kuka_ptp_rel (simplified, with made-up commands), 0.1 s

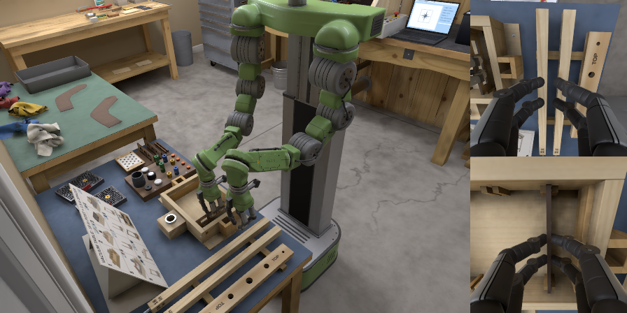R joints -23 -4 39 65 45 -126 -23, 462 -31 710, -2 0 -100, -1 100 0, 0, tips 18 -7 146, 18 9 146, -18 8 146, -18 -7 146. L joints -4 -16 63 66 62 -150 -24, 479 167 819, 0 0 -100, 1 100 0, 12, tips 18 14 147, 18 -14 146, -18 -14 146, -18 14 146. Torso joints 645. Base. Camera 960 762 1663, -50 -63 -60, -75 66 -6

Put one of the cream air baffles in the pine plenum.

R: PTP_REL {A1 0.05, A2 0.02, A3 -0.06, A4 -0.03, A5 -0.06, A6 0.09, A7 -0.11}
L: GRIP(12.8)
